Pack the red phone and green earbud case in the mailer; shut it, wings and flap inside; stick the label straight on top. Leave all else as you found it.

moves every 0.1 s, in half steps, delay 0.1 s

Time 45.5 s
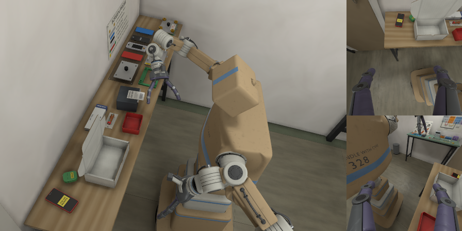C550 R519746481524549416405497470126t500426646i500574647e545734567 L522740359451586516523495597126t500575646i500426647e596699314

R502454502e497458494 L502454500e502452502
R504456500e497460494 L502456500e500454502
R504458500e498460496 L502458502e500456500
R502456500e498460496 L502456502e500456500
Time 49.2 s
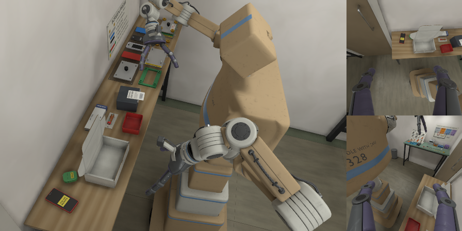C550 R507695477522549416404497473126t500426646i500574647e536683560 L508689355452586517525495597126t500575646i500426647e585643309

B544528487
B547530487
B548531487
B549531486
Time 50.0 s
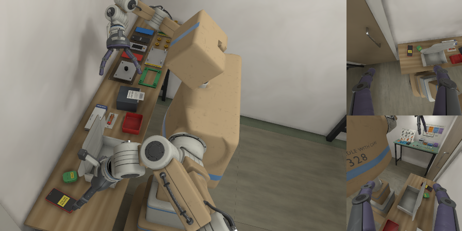C550 R470695463516549414402497480126t500426646i500574647e506683545 L461689342453586521533495594126t500575646i500426647e536644291

B532520491
B526516493
B519513494
B513509496
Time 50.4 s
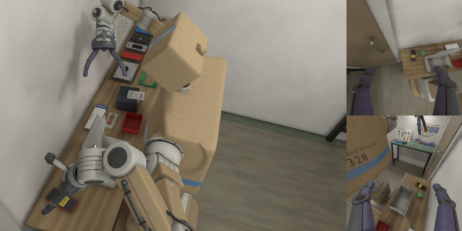C550 R457695460514549414402497482126t500426646i500574647e494683540 L445689339454586522535495594126t500575646i500426647e518644286

hold
hold
hold
hold
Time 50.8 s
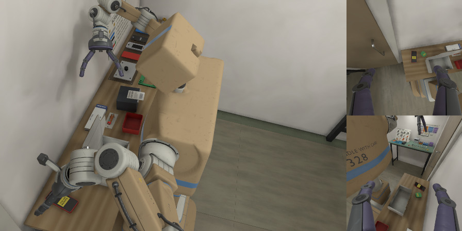C550 R455695459513549414402497483126t500426646i500574647e491683539 L443689338454586522535495593126t500575646i500426647e513644284

hold
hold
hold
hold
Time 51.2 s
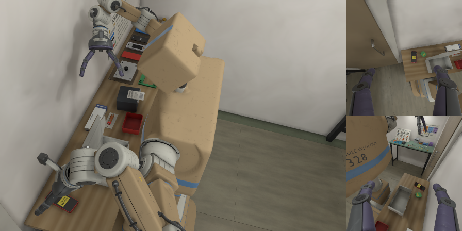C550 R455695459513549414402497483126t500426646i500574647e491683539 L442689338454586522535495593126t500575646i500426647e513644284

hold
hold
hold
R498514502501504504500t500512500i500488500e510506508 L497510503513490495500t500488500i500512500
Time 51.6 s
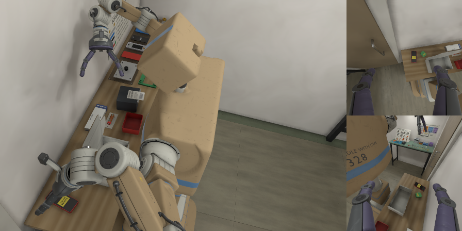C550 R455695459513549414402497483126t500426646i500574647e491683539 L443689338454586522535495593126t500575646i500426647e513644284

R495534505502506510500e524510517 L491524506528476490500
R492562512501510514500t500510499i500489499e543524529 L483538514547458479500t500489500i500511500
R490582519502514518500t500507499i500490499e553536533 L478546519560442468500t500493499i500510499
R492596526502516518500t500506500i500489500e558546532 L473550525566430456500t500494500i500511500
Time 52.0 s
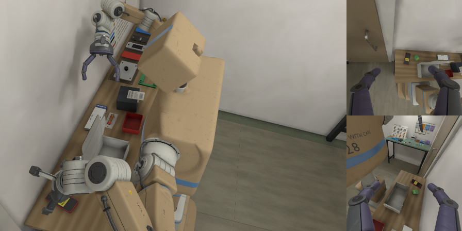C550 R453705461505551414401490488105t500438646i500560647e496685542 L440695340458584533513469594106t500561646i500439647e508650280

R492594530501516514500t500506500i500488500e554552523 L473544527561428453500t500495500i500511500
R496596536500516510500t500506500i500488500 L474544528558424448500t500494500i500505500e459550491
R499596539501516506500t500507500i500488500 L474542528556422447500t500493500i500504500e474536494
R501596543502516500500t500508500i500488500 L475544526553420443500t500501500i500506500
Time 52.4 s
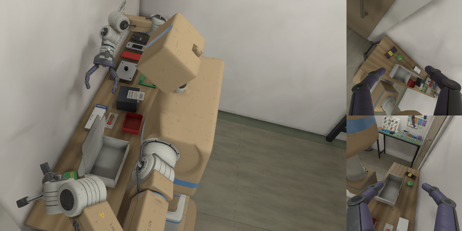C550 R451725467491551415402481499083t500447646i500546647e507695548 L433705346465579550452439563087t500554646i500450647e497665276

R503592540503516495500t500508500i500488500 L477544526549422446500t500489501i500525498
R500596539504516491500t500508500i500488500 L475548524549420444500t500498500i500501500
R496594536506514488500t500508500i500488500 L475548524547420444500i500496500
R492596528507514486500t500508500i500488500 L477552524547420442500t500502499i500488500
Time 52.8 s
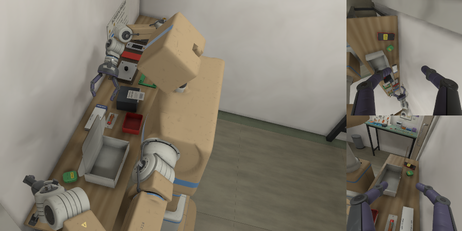C550 R450745476484553417402485509059t500457646i500532647e515702549 L428715352466574558410456503070t500548647i500461647e494671276

R488592519509514484500t500511500i500488500 L479554523545420443500i500494500
R486586511513514483500t500512500i500488500 L480558521545418443500
R484574503513512483500t500512500i500495500 L481562523545418445500
R485550499510510488500t500512500i500494500 L484564522544420447500
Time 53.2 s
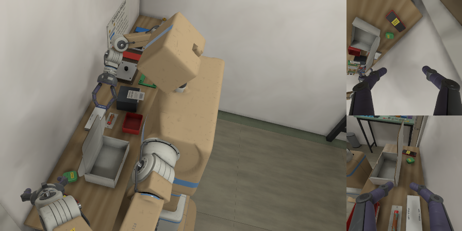C550 R447764479483560422402496518032t500470646i500518647e512708546 L422728357462570560417503444079t500549646i500452647e489675276

R491530498506506492500t500512500 L486566522544420447500
R498512498t500503499i500494498 L489566523542420448500
R502502500502502500500t500513495i500478491 L489570523544418449500
Rt500504499i500495498 L491574525544418449500
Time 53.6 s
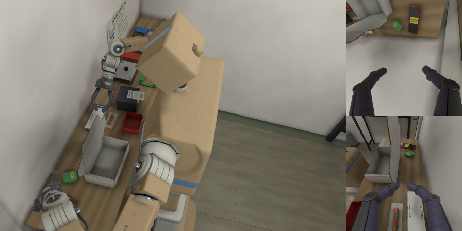C550 R445770479484564425402500521015t500481645i500512646e508710544 L419742362454568557468548418080t500549646i500452647e484684277

Rt500514495i500484492 L495574524544420451500
Rt500498503i500511505 L497576525545420453500
L499576523545418453500
Ri500511504 L501578522545418455500
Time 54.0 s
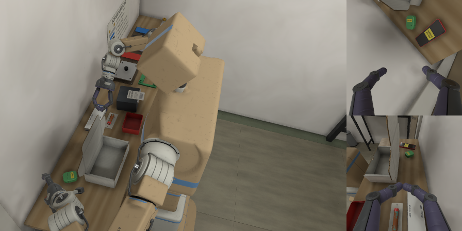C550 R445770479483564425402500522001t500488645i500506644e509710544 L417758366447568550533571438080t500549646i500452647e480698281

L505578523546420457500
L507576523546420459500
L507578523546418457500
L509576523546418459500
